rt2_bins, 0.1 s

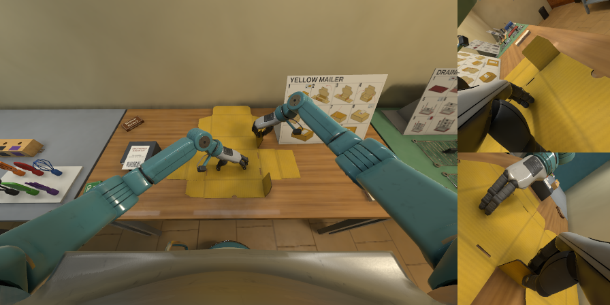R 603 -146 62, 18 0 -98, 7 100 1, 0, tips 15 39 124, 21 51 124, 5 53 126. L 453 -13 15, 4 -2 -100, -9 100 -2, 96, tips 15 10 122, 21 -103 125, 4 -103 125. Base. Head 0 55. Camera 125 1 593, 58 0 -82, 0 -100 0

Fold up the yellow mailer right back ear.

0 122 128 130 128 116 128 255 128 128 128 128 128 128 128 128 128 128 128 128 128 128 128 36 128 128 128 128 128 128 128 128 128 128 128 128 128 128
